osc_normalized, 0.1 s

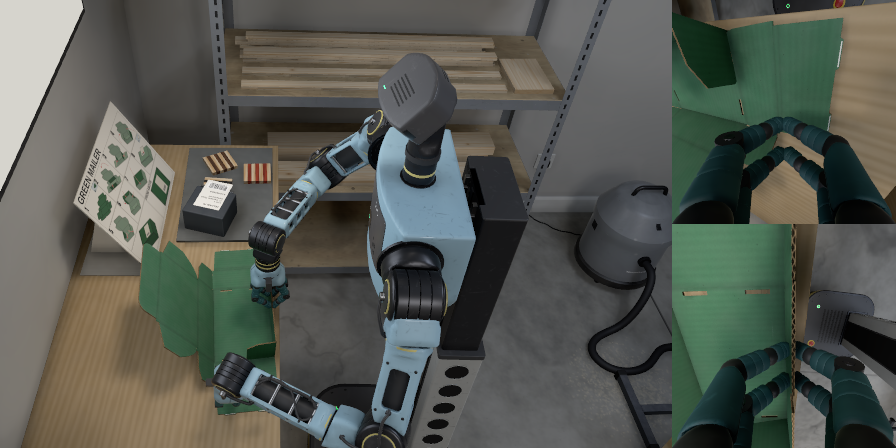R 344 -90 48, 0 0 -100, -99 -12 0, 0, tips 19 0 127, 19 13 128, -19 13 128, -19 1 127. L 421 166 51, 16 -41 -90, -8 90 -42, 0, tips 19 4 129, 19 -6 130, -19 -5 130, -19 6 130. Base. Camera 270 917 1324, -6 -71 -70, -100 2 6

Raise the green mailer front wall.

[0.000, 0.000, 0.000, 0.000, 0.000, 0.000, 1.00, 0.000, 0.000, 0.000, 0.000, 0.000, 0.000, 0.000, 0.000, 0.000, 0.000, 0.000, 0.000, 0.112, 0.016, -0.009, -0.010, 0.041, 0.001, 0.99, 0.000, 0.000, 0.000, 0.000, -0.008, 0.000, 0.000, -0.008, 0.001, 0.000, 0.009, 0.001, 0.000, 0.000, 0.000]
